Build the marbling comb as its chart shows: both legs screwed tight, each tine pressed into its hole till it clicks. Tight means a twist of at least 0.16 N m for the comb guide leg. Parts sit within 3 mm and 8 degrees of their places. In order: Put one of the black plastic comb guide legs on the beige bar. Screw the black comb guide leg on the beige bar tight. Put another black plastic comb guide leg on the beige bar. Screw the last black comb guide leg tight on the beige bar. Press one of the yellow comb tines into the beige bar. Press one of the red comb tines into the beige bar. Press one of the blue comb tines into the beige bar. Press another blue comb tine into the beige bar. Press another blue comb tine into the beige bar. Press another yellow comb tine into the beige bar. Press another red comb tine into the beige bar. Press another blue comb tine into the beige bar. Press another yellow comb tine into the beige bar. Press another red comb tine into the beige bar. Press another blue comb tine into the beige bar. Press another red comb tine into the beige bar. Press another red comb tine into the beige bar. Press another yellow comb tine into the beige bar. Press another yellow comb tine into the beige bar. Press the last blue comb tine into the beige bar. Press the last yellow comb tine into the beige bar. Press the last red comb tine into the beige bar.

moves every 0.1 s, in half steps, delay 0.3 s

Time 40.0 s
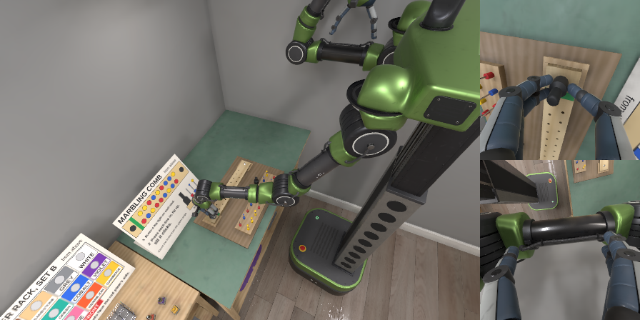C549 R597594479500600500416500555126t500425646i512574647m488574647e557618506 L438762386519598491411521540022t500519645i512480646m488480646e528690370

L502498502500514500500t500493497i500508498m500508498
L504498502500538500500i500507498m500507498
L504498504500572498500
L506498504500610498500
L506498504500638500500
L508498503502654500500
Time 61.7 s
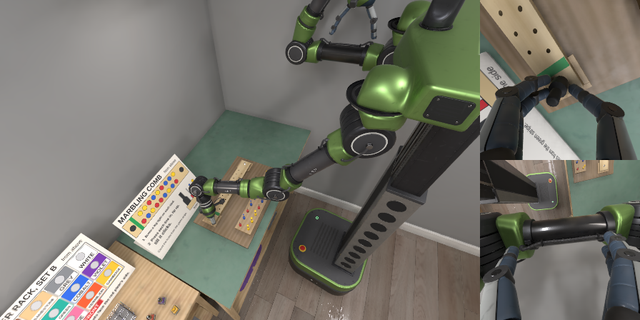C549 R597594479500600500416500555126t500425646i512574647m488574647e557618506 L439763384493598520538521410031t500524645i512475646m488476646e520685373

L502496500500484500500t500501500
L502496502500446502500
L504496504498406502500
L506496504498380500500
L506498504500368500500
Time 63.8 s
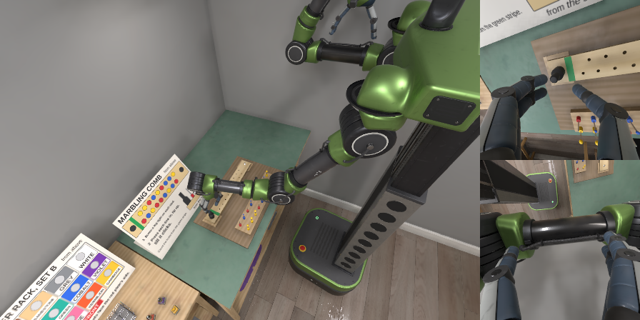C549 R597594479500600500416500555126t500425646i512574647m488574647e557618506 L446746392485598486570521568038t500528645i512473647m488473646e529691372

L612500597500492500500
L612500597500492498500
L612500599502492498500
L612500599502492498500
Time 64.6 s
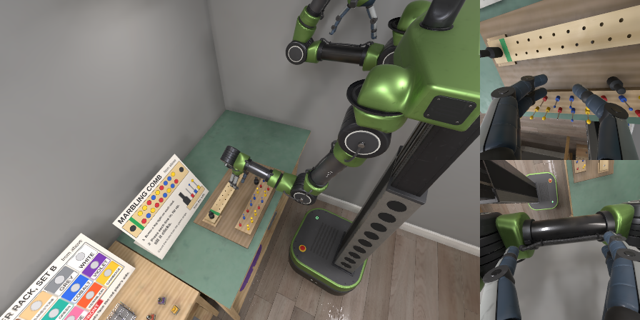C549 R598594480500600500416500555126t500425646i512574647m488574647e557618506 L481745423486598484564521574038t500528645i512473647m488473646e553699376

L558530550502496500500
L536534529502496500500
L519526513
hold
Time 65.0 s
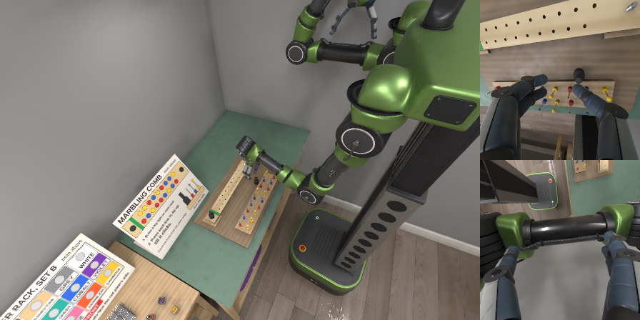C549 R598594480500600500416500555126t500425646i512574647m488574647e557618506 L496747436487598483561522576038t500528645i512473647m488473646e559700377

hold
hold
hold
hold
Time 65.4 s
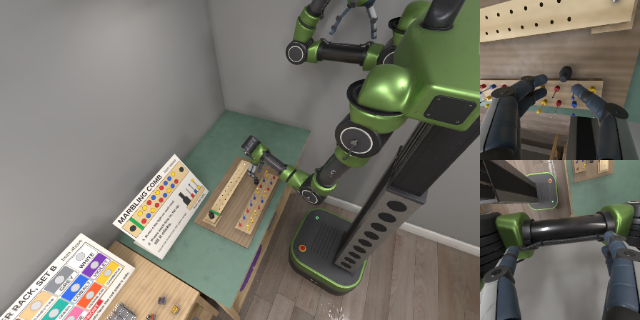C549 R598594480500600500416500555126t500425646i512574647m488574647e557618506 L499751439487598483559522577038t500528645i512473647m488473646e560701377

hold
L500500498
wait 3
L502512498
L502528498
L502550498
L502564498502500500500
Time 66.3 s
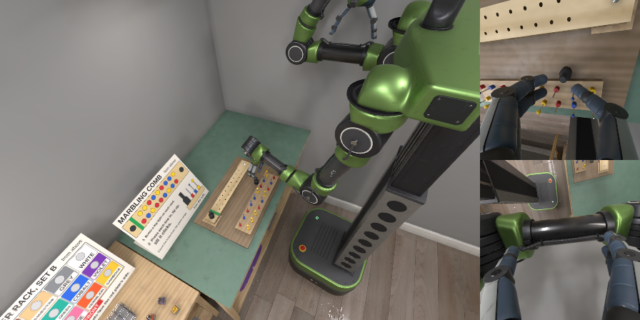C549 R598594480500600500416500555126t500425646i512574647m488574647e557618506 L499751439487598483560521577038t500528645i512473647m488473646e560701377

L502568498
L502564498
L502550500
L502538500
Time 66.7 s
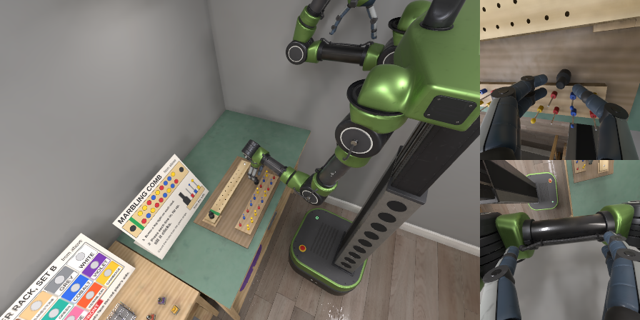C549 R598594480500600500416500555126t500425646i512574647m488574647e557618506 L499760439487598483560521578038t500528645i512473647m488473646e560701376

hold
L502510498500500500500
hold
hold
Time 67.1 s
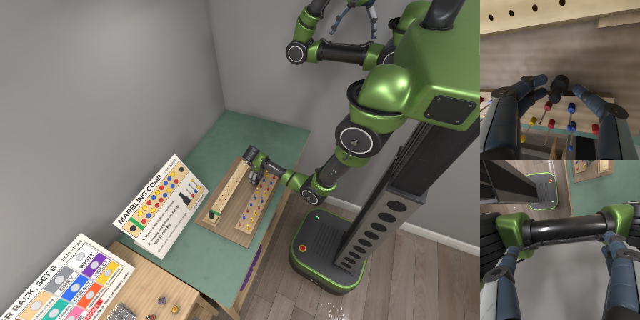C549 R598594480500600500416500555126t500425646i512574647m488574647e557618506 L499767439487598484560521578038t500528645i512473647m488473646e560701376

hold
Lt500496500i500504500m500504500
Li500505500m500505500
Lt500495500i500505500m500505500
Lt500495500i500505500m500505500
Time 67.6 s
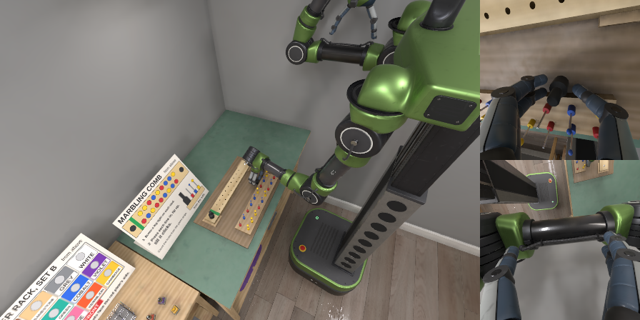C549 R598594480500600500416500555126t500425646i512574647m488574647e557618506 L499768439487598484560521578037t500527645i512473646m488473646e560701376

Lt500496500i500505500m500505500
Lt500496500i500505500m500505500
Lt500495500i500505500m500505500
Lt500499500i500501500m500501500
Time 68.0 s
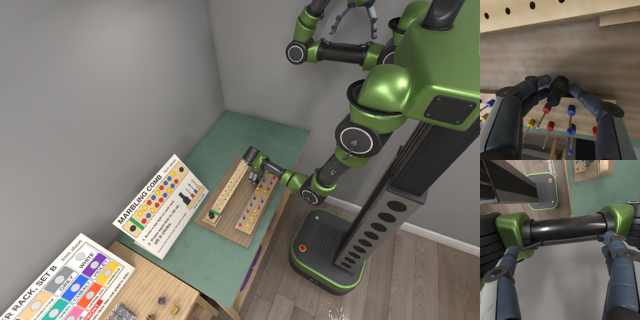C549 R598594480500600500416500555126t500425646i512574647m488574647e557618506 L499768439487598484560521578024t500521645i512480647m488480646e560701376

Lt500495498i500504498m500504498
Lt500489496i500508497m500508497
L502498500t500486494i500511496m500510496
L502488500
L502476500t500487495i500511496m500510497
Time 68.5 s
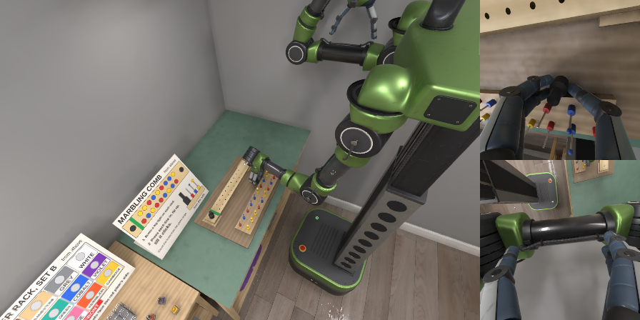C549 R598594480500600500416500555126t500425646i512574647m488574647e557618506 L499768439487598484560521578021t500520645i512481646m488482646e560701376

L502462498
L500450500500498500500t500488496
L495442508500490500500
L490438521500480500500
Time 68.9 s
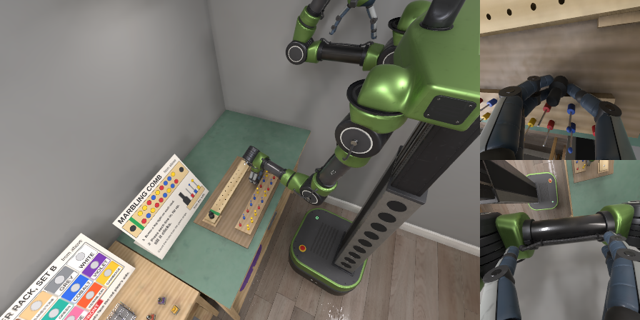C549 R598594480500600500416500555126t500425646i512574647m488574647e557618506 L499766439487598484560521578019t500518644i512482646m488482646e560701376

L481446538500470500500
L474460550500464500500
L467476561500460500500
L463488567500456500500
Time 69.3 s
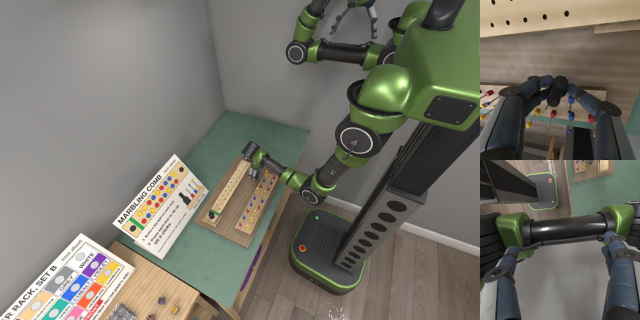C549 R598594480500600500416500555126t500425646i512574647m488574647e557618506 L498757441488598483555521581019t500518645i512482646m488482646e558700378

L463494569500454500500
L463496569500452500500
L463498569502454502500
L463498569502456502500
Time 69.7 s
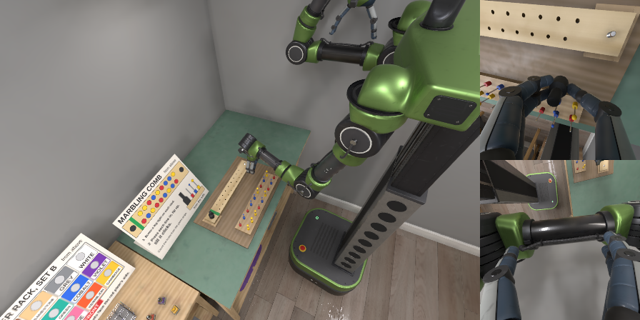C549 R598594480500600500416500555126t500425646i512574647m488574647e557618506 L493754450493598480535521591019t500518645i512482646m488482646e552697386

L465500567502460502500
L465502563500464502500
L472510552500472502500
L481518538500482502500
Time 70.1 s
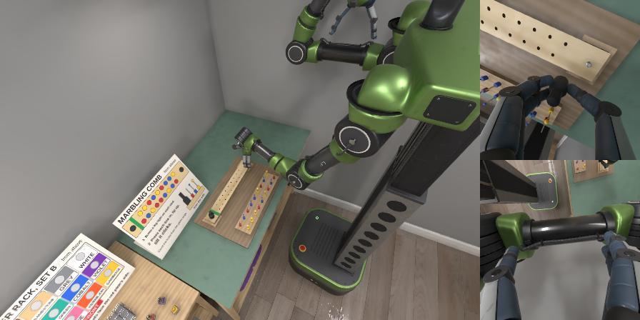C549 R598594480500600500416500555126t500425646i512574647m488574647e557618506 L487754462498598479511521597019t500518645i512482646m488482646e545692394

L490522521502490500500
L497520508
L500512502502498500500
hold
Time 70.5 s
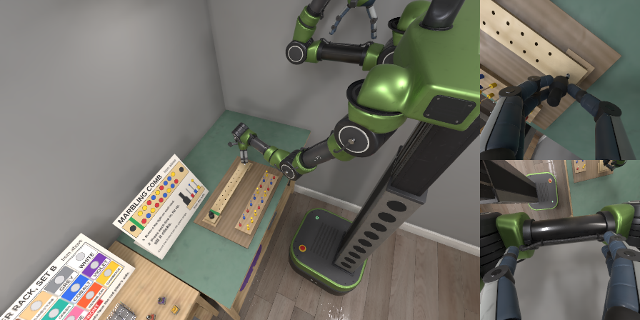C549 R598594480500600500416500555126t500425646i512574647m488574647e557618506 L483756470501598478497522598019t500518645i512482646m488482646e541688401

hold
hold
hold
L500500498
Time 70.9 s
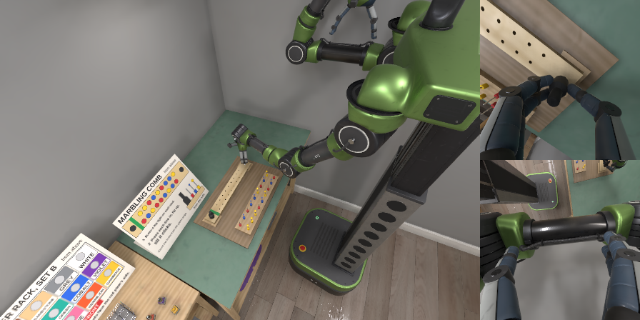C549 R598594480500600500416500555126t500425646i512574647m488574647e557618506 L482758471501598479495521598019t500518645i512482646m488482646e540687401

L500502498
L500504498
L502504498
L502504498
L502506498
L502506498
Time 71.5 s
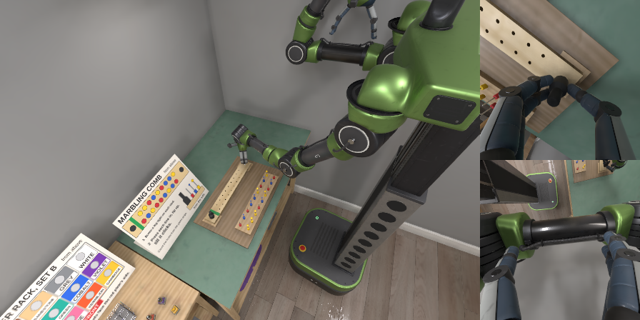C549 R598594480500600500416500555126t500425646i512574647m488574647e557618506 L482759471501598479495521598019t500518645i512482646m488482646e540687401

L500506498
L500508498
L502510498
L502510498
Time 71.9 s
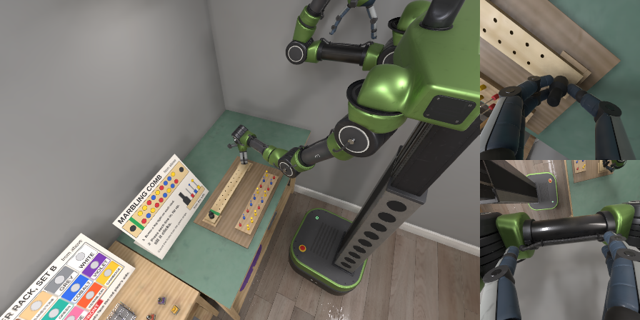C549 R598594480500600500416500555126t500425646i512574647m488574647e557618506 L482760471501598479495521598019t500518645i512482646m488482646e540687401

L502508498
hold
hold
hold
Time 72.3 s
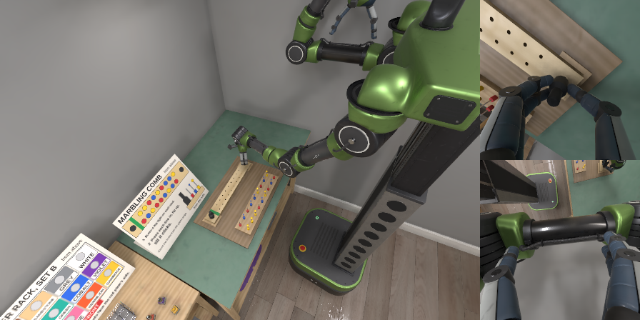C549 R598594480500600500416500555126t500425646i512574647m488574647e557618506 L482762471501598479495521598019t500518645i512482646m488482646e540687402

L502500498500522502500
L502500498500550502500
L504500498500588500500
L506500496500618500500
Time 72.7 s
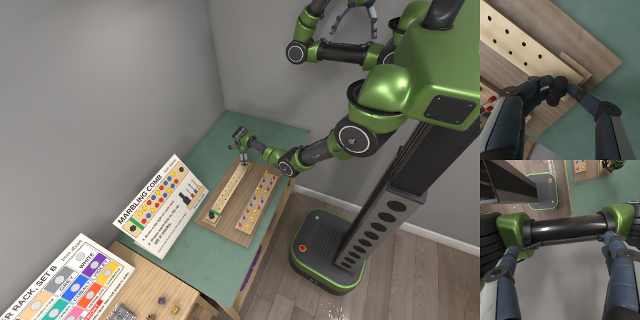C549 R598594480500600500416500555126t500425646i512574647m488574647e557618506 L482762471501598479497521598019t500518645i512482646m488482646e540687402

L506500496500638500500
L506500496500646500500
L504500494500650498500
L504500494498650498500
